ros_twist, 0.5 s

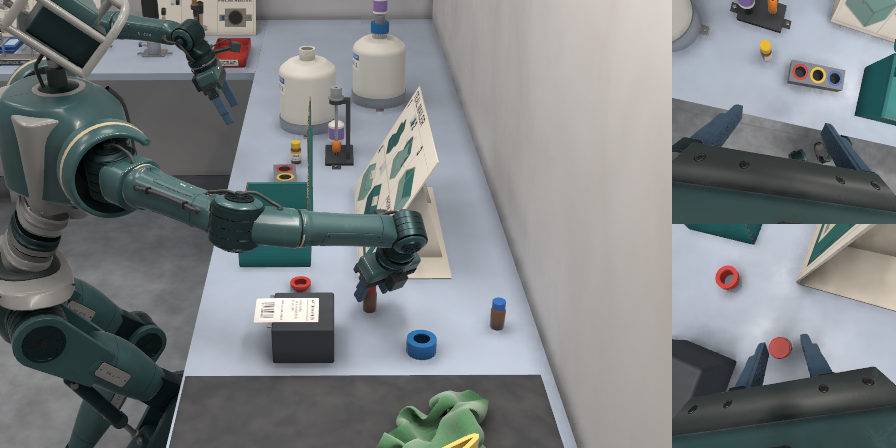R 442 -502 45, -1 51 -86, 100 1 -1, 46. L 475 196 174, 36 -22 -91, -50 -87 1, 110. Base. Camera -345 -1696 978, 45 75 -48, 86 -51 0

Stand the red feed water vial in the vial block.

right_twist: {linear: {x: 0.000, y: 0.000, z: -0.001}, angular: {x: 0.00, y: 0.00, z: 0.00}}
right_gripper: {position: 0.017}
left_twist: {linear: {x: 0.000, y: 0.000, z: 0.000}, angular: {x: 0.00, y: 0.00, z: 0.00}}
left_gripper: {position: 0.110}
cmd_vel: {linear: {x: 0.000, y: 0.000}, angular: {z: 0.000}}
